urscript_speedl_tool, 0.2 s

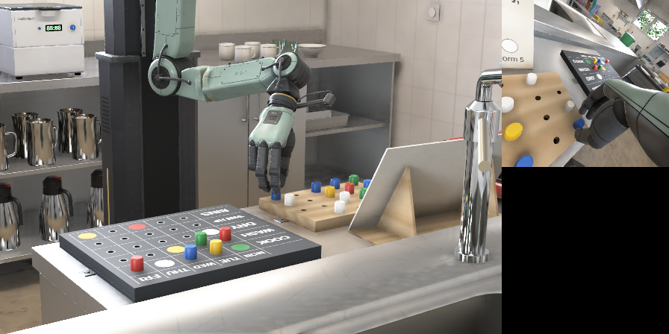R 60 474 1768, 0 100 0, -43 0 -90, 30, tips 19 32 149, 31 81 150, 9 81 150, -13 49 80. Camera 511, 0 24 97, 100 -1 0

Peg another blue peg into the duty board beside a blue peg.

speedl(in_tool([0.001, -0.002, 0.054, 0.00, 0.00, 0.00]), a=5)
rq_move(210)
set_thumb([0.000, 0.021, 0.000])
set_index([0.000, -0.021, 0.000])
set_middle([0.000, -0.020, 0.000])
set_ring([0.000, 0.000, 0.000])
